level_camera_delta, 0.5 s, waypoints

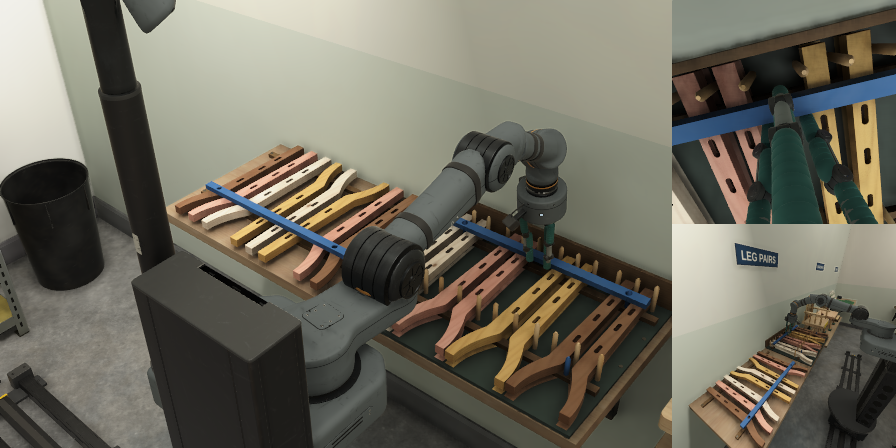R 397 1095 1412, 11 99 12, 97 -9 -22, 33. Base. Camera 1159, -3 57 82, 100 5 0

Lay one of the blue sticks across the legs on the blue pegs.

R499499499500500501510 B500500500
